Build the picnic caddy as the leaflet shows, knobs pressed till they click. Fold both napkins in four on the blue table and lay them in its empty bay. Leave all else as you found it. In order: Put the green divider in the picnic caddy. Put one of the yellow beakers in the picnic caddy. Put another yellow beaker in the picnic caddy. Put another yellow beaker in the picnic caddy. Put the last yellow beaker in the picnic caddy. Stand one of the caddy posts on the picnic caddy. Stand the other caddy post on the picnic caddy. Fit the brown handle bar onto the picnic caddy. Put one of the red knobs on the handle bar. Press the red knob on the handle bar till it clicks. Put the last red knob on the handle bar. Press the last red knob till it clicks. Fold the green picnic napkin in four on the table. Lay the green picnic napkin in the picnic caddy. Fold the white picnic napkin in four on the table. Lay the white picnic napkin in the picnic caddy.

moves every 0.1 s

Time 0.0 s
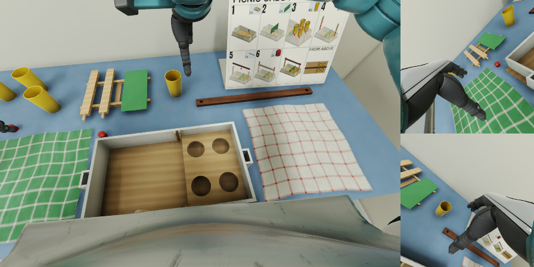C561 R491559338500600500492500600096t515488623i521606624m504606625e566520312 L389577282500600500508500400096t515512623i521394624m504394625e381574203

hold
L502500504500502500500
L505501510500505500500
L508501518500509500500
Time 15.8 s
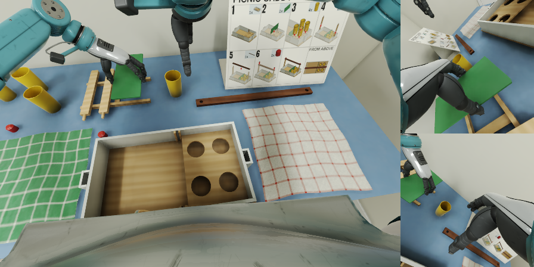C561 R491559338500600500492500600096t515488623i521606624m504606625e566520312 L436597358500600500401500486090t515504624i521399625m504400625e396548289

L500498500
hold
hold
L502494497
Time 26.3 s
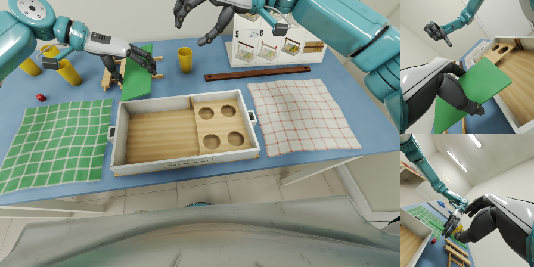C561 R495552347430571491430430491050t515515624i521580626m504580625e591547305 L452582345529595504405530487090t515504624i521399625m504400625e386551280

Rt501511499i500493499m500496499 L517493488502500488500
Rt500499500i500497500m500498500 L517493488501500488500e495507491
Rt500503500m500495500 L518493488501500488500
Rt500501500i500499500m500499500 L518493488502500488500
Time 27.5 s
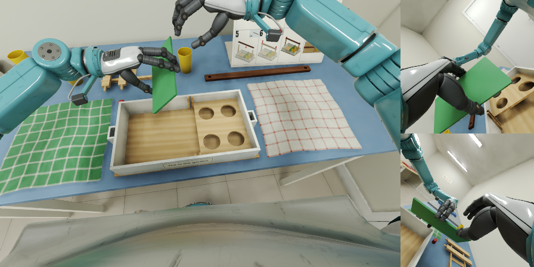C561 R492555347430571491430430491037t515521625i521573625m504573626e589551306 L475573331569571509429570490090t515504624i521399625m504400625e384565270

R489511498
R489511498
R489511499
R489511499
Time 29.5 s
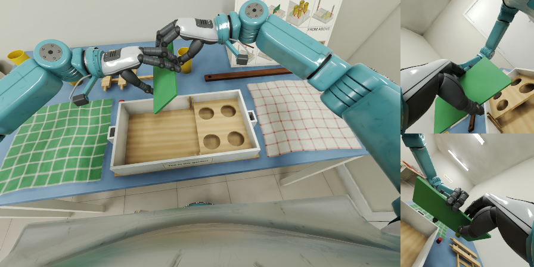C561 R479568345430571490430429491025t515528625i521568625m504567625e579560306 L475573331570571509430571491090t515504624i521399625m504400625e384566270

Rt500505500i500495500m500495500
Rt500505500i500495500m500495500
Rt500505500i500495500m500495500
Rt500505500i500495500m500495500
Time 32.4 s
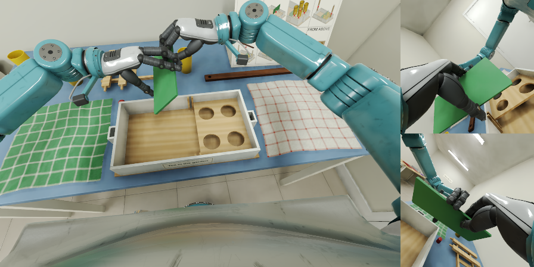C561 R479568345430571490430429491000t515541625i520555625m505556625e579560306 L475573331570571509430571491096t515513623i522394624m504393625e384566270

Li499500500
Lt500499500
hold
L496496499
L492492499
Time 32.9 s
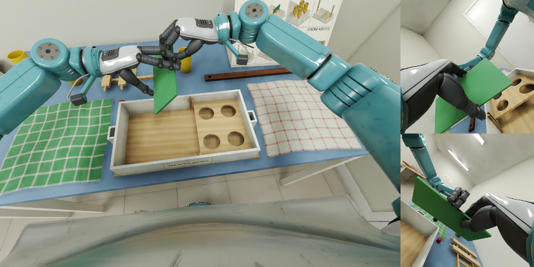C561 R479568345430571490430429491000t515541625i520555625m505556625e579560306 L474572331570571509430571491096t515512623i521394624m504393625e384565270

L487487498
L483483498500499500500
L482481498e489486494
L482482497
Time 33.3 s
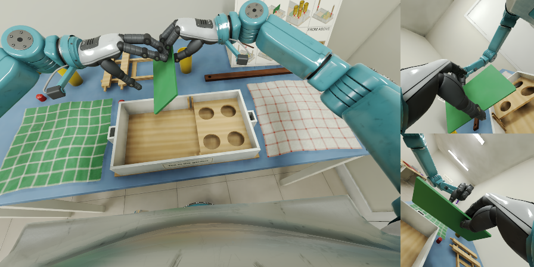C561 R479568345430571490430429491000t515541625i520555625m505556625e579560306 L467565330570571510430571490096t515512623i521394624m504393625e380561267

L483484497
L485485498
L489488499
L492492499
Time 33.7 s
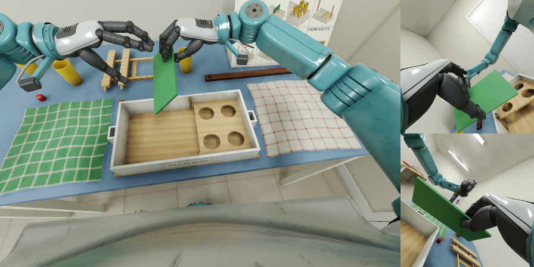C561 R479568345430571490430429491000t515541625i520555625m505556625e579560306 L461559329570571509430571490096t515512623i521394624m504393625e377558265

L496496499
L499498500
hold
hold
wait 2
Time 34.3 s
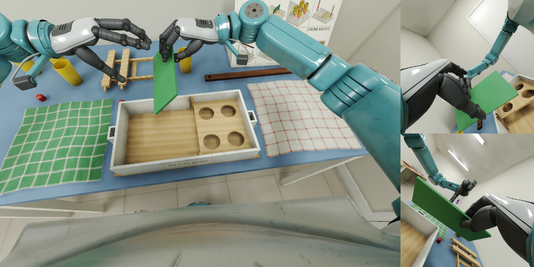C561 R479568345430571490430429491000t515541625i520555625m505556625e579560306 L460558329570571509430571490096t515512623i521394624m504393625e377557265

R502500499500500498500
R503500497501501495500
R504500495501501492500
R505501493501500491500
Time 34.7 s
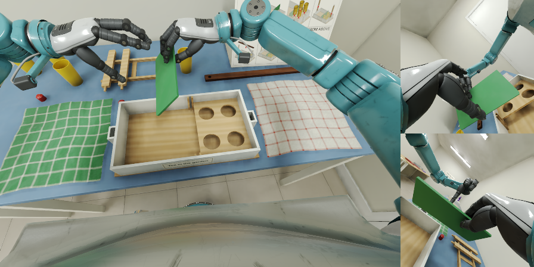C561 R480568344435576492425435491000t515541625i520555625m505556625e581557307 L460558329570571509430571490096t515512623i521394624m504393625e377557265

R506501492501500490500e509481503
R506501493502500489500
R505501493502500489500t505532484i499481491
R505502492501500490500
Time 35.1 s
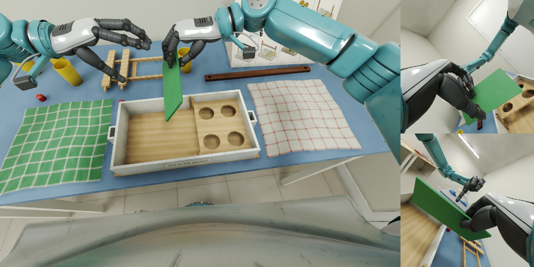C561 R483569341448585494416447489000t515541625i522555625m505556625e584549308 L460558329570571509430571490096t515512623i521394624m504393625e377557265

R505501492501500490500
R506501493501500489500i493487494m499486492
R505502493501500489500t508533483i492491496m499484492
R505502492502499490500i493489495
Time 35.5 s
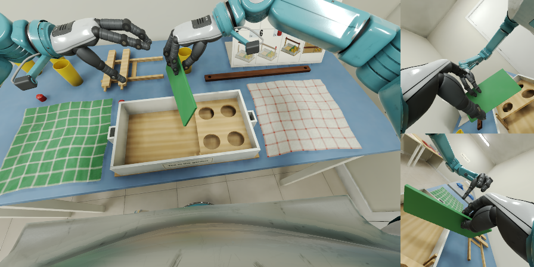C561 R486570338462592495408461489000t512541624i524554625m503557626e586542309 L460558329570571509430571490096t515512623i521394624m504393625e377557265

R506503489502499490500t510532484i495484493m501487494
R507505487501500489500i496480491
R507506486501500489500e503483500
R506507486501500490500i499478490m502490495e502483500
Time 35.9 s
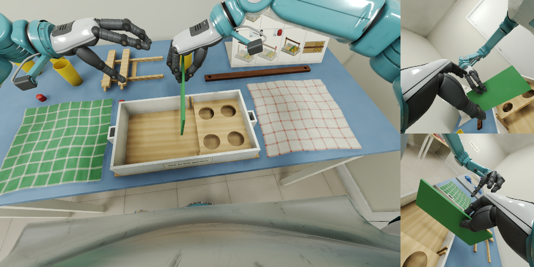C561 R489573333477597497404477487000t517541625i526555626m503556625e587536309 L460558329570571509430571490096t515512623i521394624m504393625e377557265

R506507486501500490500t505532483i493481491
R506506486501500490500
R505506487501500490500
R505506488501500491500i491483491m501487493
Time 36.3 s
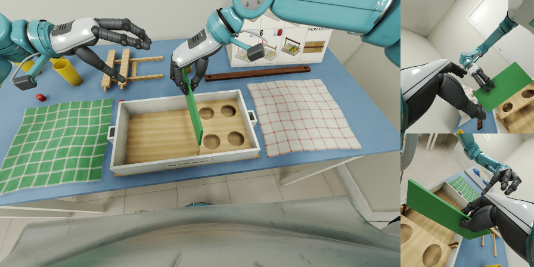C561 R492576327492600499401492487000t517540625i529553625m504557626e587530309 L460558329570571509430571490096t515512623i521394624m504393625e377557265

R504505491501500493500
R503503494501500495500
R501501496
hold
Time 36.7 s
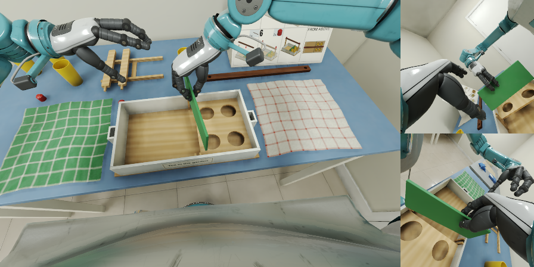C561 R494577324499600500401499487000t517540625i529553624m505557626e586528309 L460558329570571509430571490096t515512623i521394624m504393625e377557265

hold
R500500500
Rt506533483i491483492
hold
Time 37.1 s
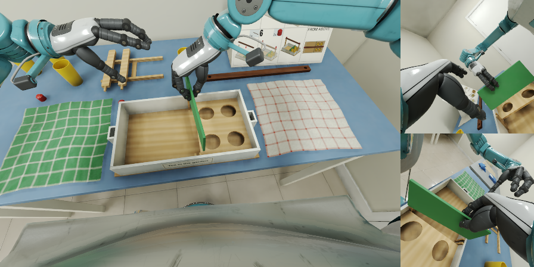C561 R494577324499600500401499487000t517541625i523555625m505556625e586528309 L460558329570571509430571490096t515512623i521394624m504393625e377557265

Ri493481491
hold
Rt501530484i502477489m500494497
Rt497529485m500497499
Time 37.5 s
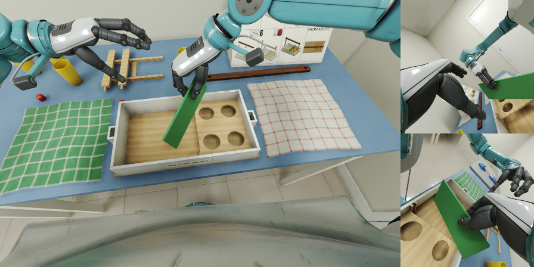C561 R494577324499600500401499487000t524543624i520557626m505550622e586528309 L460558329570571509430571490096t515512623i521394624m504393625e377557265

hold
Rt495529485i499476488
hold
Rt493529485
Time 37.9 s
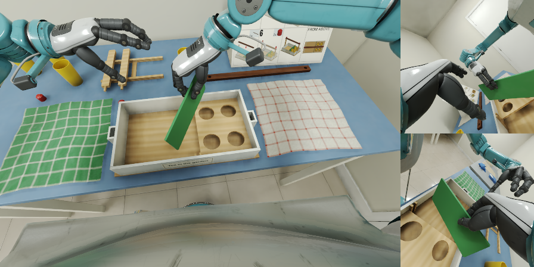C561 R494577324499600500401499487000t524543624i520558626m505551623e586528309 L460558329570571509430571490096t515512623i521394624m504393625e377557265

hold
hold
Rt493529485i500475488
hold
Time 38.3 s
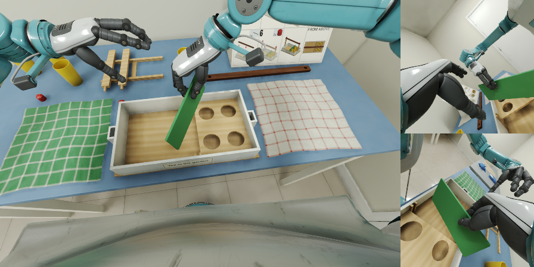C561 R494577324499600500401499487000t523543624i520558626m505551623e586528309 L460558329570571509430571490096t515512623i521394624m504393625e377557265

Rt492529485
hold
Rt491529485
hold
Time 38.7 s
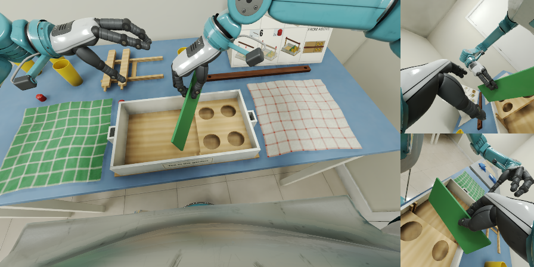C561 R494577324499600500401499487000t522543624i520557626m505552624e586528309 L460558329570571509430571490096t515512623i521394624m504393625e377557265

hold
Rt491529484
hold
hold
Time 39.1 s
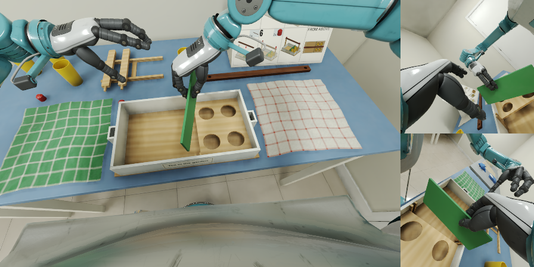C561 R494577324499600500401499487000t519542624i520557626m505555625e586528309 L460558329570571509430571490096t515512623i521394624m504393625e377557265

Rt491529484i499476488
hold
Rm500491496
Rt495530485i499478490m500489495
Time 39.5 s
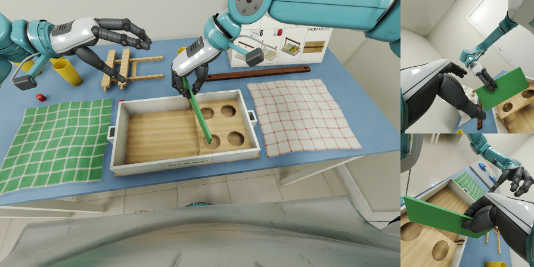C561 R494577324499600500401499487000t508542623i521553624m505559627e586528309 L460558329570571509430571490096t515512623i521394624m504393625e377557265

Rt501529486i499481491m500485493
Rt510527488i499486493m500482491
Rt517524490i500492496m500481490
Rt520523490i501495497m500480489
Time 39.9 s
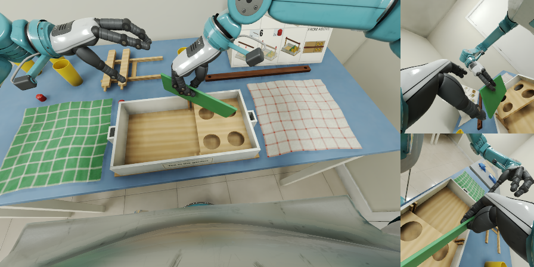C561 R494577324499600500401499487000t499548620i519543620m507560627e586528309 L460558329570571509430571490096t515512623i521394624m504393625e377557265

Rt521523490i500496498
Rt519525489i500493496m496485493
hold
hold
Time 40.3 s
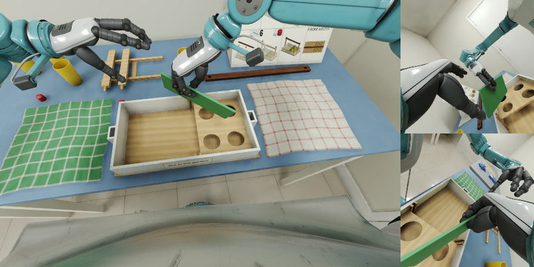C561 R494577324499600500401499487000t499548620i522543621m505560628e586528309 L460558329570571509430571490096t515512623i521394624m504393625e377557265

hold
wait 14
Ri497491495m500484492
hold
hold
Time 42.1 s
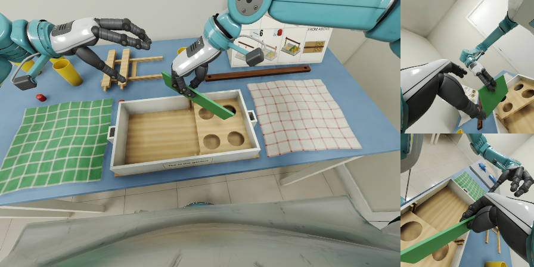C561 R494577324499600500401499487000t498548620i521544621m505560628e586528309 L460558329570571509430571490096t515512623i521394624m504393625e377557265

hold
hold
hold
hold
hold
hold
hold
hold
hold
hold
hold
Ri498490494
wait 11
Ri498489493
hold
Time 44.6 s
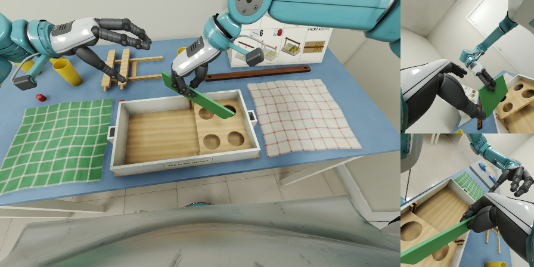C561 R494577324499600500401499487000t498548620i521544621m505560628e586528309 L460558329570571509430571490096t515512623i521394624m504393625e377557265

hold
hold
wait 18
R500499500499502500500
R500499500498504500500
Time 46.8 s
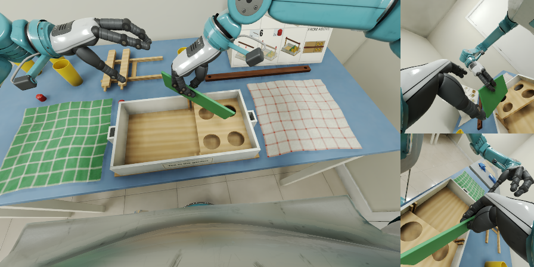C561 R494577324499600500401499488000t498548620i521543621m505560627e586528309 L460558329570571509430571490096t515512623i521394624m504393625e377557265

R500498500497505500500
R500498499497507501500
R500498499496508501500
R500498499496508501500
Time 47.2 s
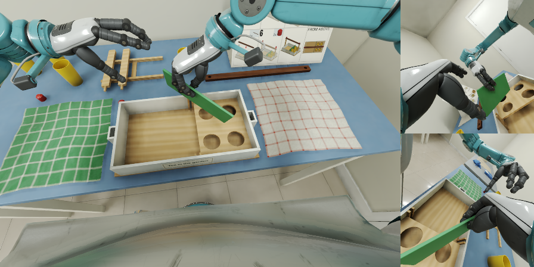C561 R494576323498600495400498498000t498548620i521543621m505560627e587527308 L460558329570571509430571490096t515512623i521394624m504393625e377557265

R500498500496508501500
R500498500496508501500
R500498500496507501500
R500498499496507501500
